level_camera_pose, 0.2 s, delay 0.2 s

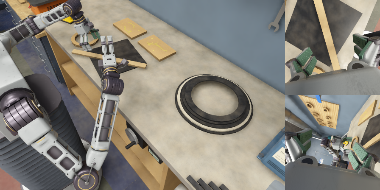R -170 603 822, -19 -16 97, -8 99 15, 112. L -294 743 1035, 32 94 -10, -29 0 -96, 112. Camera 861, 0 76 65, 100 0 0
R457651456481484597492599515112 L427686509532594490471500404112

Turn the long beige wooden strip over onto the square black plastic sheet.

L421681508531594490470500404112
